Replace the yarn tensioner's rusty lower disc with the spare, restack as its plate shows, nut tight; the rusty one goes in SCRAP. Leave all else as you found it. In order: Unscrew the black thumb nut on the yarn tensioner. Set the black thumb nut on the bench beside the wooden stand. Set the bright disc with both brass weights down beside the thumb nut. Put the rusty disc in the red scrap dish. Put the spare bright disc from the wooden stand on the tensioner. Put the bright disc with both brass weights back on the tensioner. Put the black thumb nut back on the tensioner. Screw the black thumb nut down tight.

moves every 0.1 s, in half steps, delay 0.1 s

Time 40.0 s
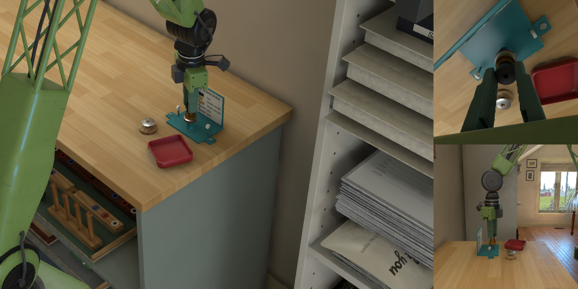C539 R491765611500600500544500410024e447614551

R500500500500420500500
R500500500500420500500
R500500500500420500500
R500500500500420500500
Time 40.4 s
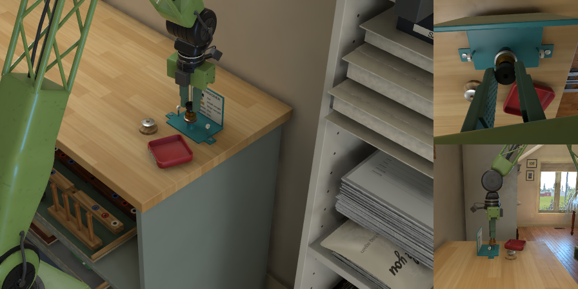C539 R491765611500600500588500452024e447614551

R500500500500418500500
R500500500500418500500
R500500500500420500500
R500500500500420500500
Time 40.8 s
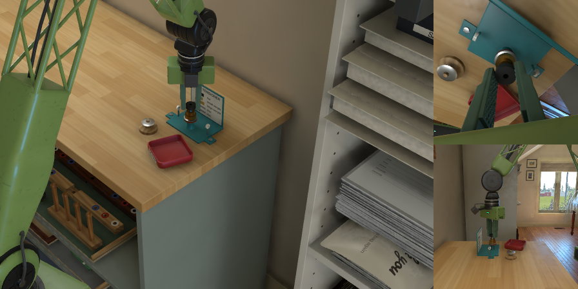C539 R491765611500600500599500512024e447614551

R500498500500420500500
R500498500500420500500
R500498500500418500500
R500496500500418500500
